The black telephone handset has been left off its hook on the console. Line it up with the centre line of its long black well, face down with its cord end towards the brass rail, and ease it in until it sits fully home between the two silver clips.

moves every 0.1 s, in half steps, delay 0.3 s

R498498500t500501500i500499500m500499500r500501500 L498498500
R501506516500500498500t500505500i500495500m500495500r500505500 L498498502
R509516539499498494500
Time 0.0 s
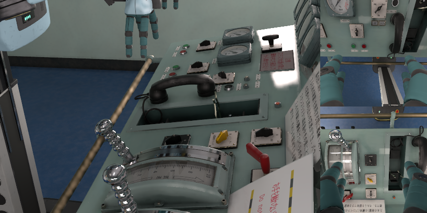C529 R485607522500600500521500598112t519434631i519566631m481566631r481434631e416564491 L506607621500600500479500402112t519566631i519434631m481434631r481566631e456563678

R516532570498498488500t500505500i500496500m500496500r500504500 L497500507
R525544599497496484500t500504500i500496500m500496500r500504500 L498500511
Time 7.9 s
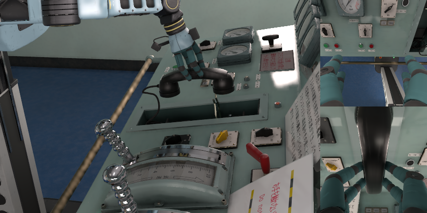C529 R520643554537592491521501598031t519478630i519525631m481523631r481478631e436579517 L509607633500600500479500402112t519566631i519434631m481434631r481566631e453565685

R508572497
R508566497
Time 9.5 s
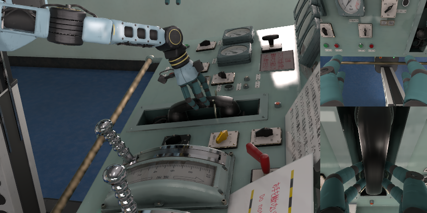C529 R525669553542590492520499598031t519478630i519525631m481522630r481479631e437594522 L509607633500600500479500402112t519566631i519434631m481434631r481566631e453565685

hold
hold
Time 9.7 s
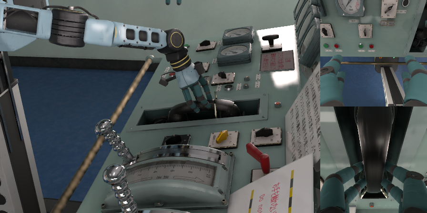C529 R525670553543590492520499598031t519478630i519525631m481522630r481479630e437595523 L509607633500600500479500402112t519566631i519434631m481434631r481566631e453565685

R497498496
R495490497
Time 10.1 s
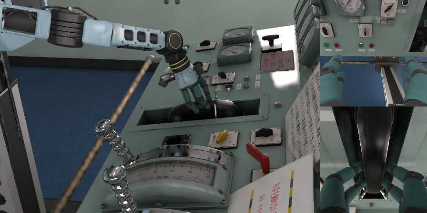C529 R525670553544590492520499598031t519478630i519525631m481522630r481479630e437595523 L508606634500600500479500402112t519566631i519434631m481434631r481566631e453565685

hold
hold
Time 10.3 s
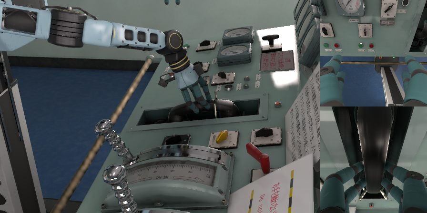C529 R525670553543590492520499598031t519478630i519525631m481522630r481479630e437594522 L509607634500600500479500402112t519566631i519434631m481434631r481566631e453565685

hold
R498500498t499522492i500465483m500471487r500532484
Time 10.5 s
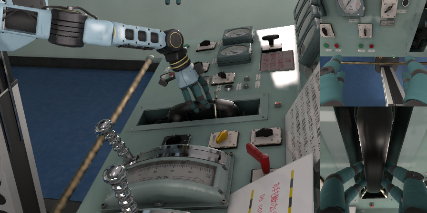C529 R525669553543590492520499598031t519478630i519525631m481522630r481479630e437594522 L509607633500600500479500402112t519566631i519434631m481434631r481566631e453565685

R498504498t500508498i500487496m500489497r500512496
Rt500499500i500501500m500501500r500499500
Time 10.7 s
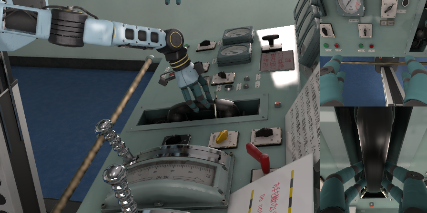C529 R524669553543590492520499598031t519478630i519525631m481522630r481479630e437594522 L509607633500600500479500402112t519566631i519434631m481434631r481566631e453565685

R498500498t500497500i500503500m500503500r500497500
R494484499t500495500i500504500m500505500r500495500e502486500
R488462500t500487500i500510499m500513500r500486500
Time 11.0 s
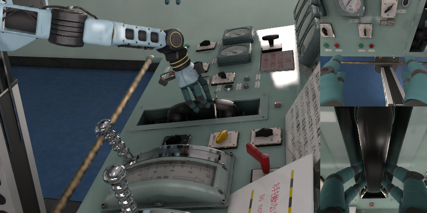C529 R524669553543590492520499598033t519477631i519526631m481523630r481478630e437595523 L509607633500600500479500402112t519566631i519434631m481434631r481566631e453565685

R476432502t500489500i500511499
R462408504i500506499m500508500r500491500
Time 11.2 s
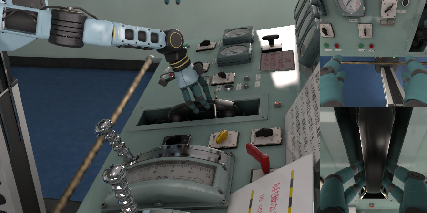C529 R524670553543590492520499598037t519475631i519529632m481525630r481476631e437594523 L509607633500600500479500402112t519566631i519434631m481434631r481566631e453565685

R448398507i500501500m500503501
R439398510
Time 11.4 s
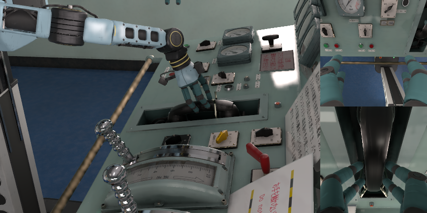C529 R524667553543590492520499598048t519469631i519533631m481530630r481470631e437591521 L509607633500600500479500402112t519566631i519434631m481434631r481566631e453565685

R437408511
R437422513
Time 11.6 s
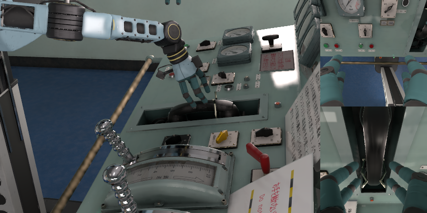C529 R522662553543590492520499598057t519464631i519538631m481535630r481465631e436588519 L509607633500600500479500402112t519566631i519434631m481434631r481566631e453565685

R443440510
R451454508
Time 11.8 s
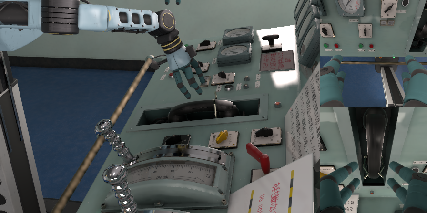C529 R517652554543590492520499598056t519464631i519537631m481536631r481464631e434580512 L509607633500600500479500402112t519566631i519434631m481434631r481566631e453565685

R466470506
hold
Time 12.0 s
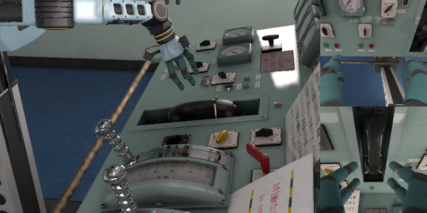C529 R512646555543590492520499598056t519464631i519536631m481536631r481464631e432577509 L509607633500600500479500402112t519566631i519434631m481434631r481566631e453565685

hold
hold
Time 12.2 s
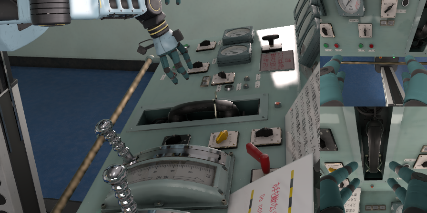C529 R509643556543590492520499598056t519464631i519536631m481536631r481464631e432576508 L509607633500600500479500402112t519566631i519434631m481434631r481566631e453565685

hold
hold
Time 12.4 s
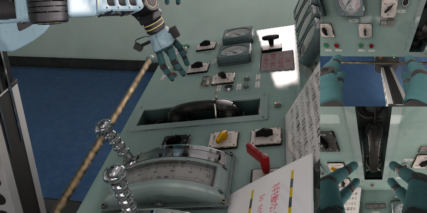C529 R507641556543590492520499598056t519464631i519536631m481536631r481464631e431574507 L509607633500600500479500402112t519566631i519434631m481434631r481566631e453565685

hold
hold
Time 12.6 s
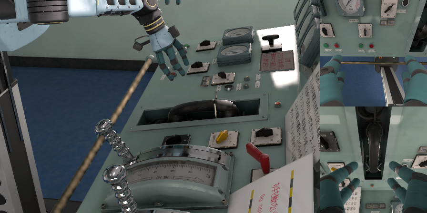C529 R507641556542590492520499598056t519464631i519536631m481536631r481464631e431574507 L509607633500600500479500402112t519566631i519434631m481434631r481566631e453565685

hold
hold
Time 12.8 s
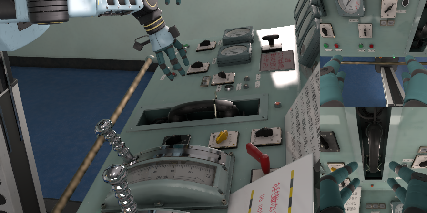C529 R507641556542590492520499598056t519464631i519536631m481536631r481464631e431574507 L509607633500600500479500402112t519566631i519434631m481434631r481566631e453565685

hold
hold
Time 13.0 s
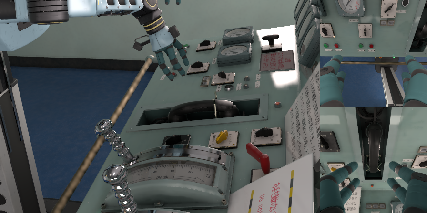C529 R507641556542590492520499598056t519464631i519536631m481536631r481464631e431574507 L509607633500600500479500402112t519566631i519434631m481434631r481566631e453565685

hold
hold
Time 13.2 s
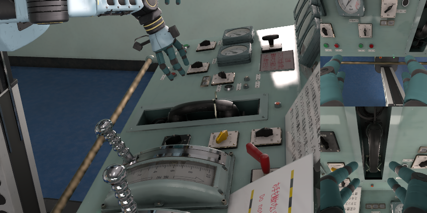C529 R507641556542590492520499598056t519464631i519536631m481536631r481464631e431574507 L509607633500600500479500402112t519566631i519434631m481434631r481566631e453565685

done
